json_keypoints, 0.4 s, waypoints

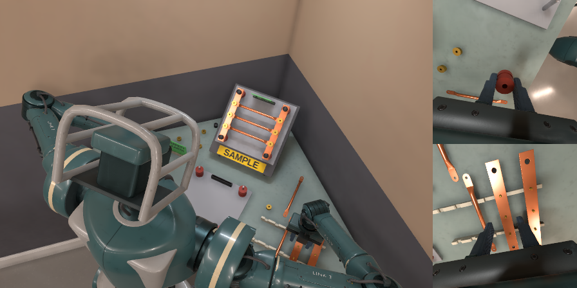R 337 -352 65, 1 1 -100, -1 -100 -1, 43. L 292 235 94, 1 0 -100, -100 -10 -1, 30. Base. Camera -228 -315 1178, 56 28 -78, 47 -88 2
{"right": {"points": [335.5, -353.3, 184.5, 336.8, -320.7, 64.8, 336.4, -383.7, 64.3]}, "left": {"points": [291.3, 234.2, 214.3, 267.6, 232.2, 94.1, 317.1, 237.1, 94.5]}, "base": [0.0, 0.0, 0.000]}

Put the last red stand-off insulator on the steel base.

{"right": {"points": [335.6, -353.4, 184.7, 337.0, -320.8, 65.0, 336.6, -383.8, 64.4]}, "left": {"points": [257.7, 89.9, 223.7, 248.2, 88.7, 103.6, 268.9, 90.8, 103.8]}, "base": [-0.1, 0.0, 0.000]}
